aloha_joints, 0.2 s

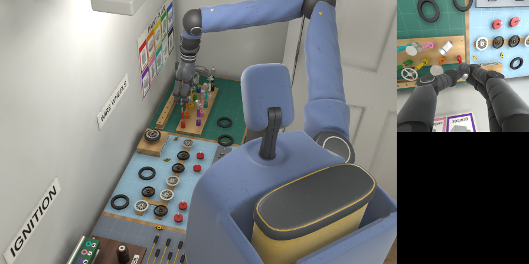R joints 121 33 -116 105 -68 26 33, 748 -119 154, -3 13 -99, -64 76 12, 0, tips 0 -10 175, 15 0 173, -15 18 179. Torso joints 559. Base. Camera -552 519 1249, 66 -36 -66, -47 -88 1
[2.108, 0.572, -2.018, 1.840, -1.190, 0.460, 0.568, 0.00, 0.000, -0.010, 0.175, 0.015, 0.000, 0.173, -0.015, 0.018, 0.179, 0.559, 0.000, 0.000, 0.000]

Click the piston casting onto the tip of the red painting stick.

[2.094, 0.577, -2.018, 1.842, -1.180, 0.448, 0.568, 0.00, 0.000, 0.011, 0.164, 0.015, -0.010, 0.168, -0.015, -0.011, 0.165, 0.559, 0.000, 0.000, 0.000]
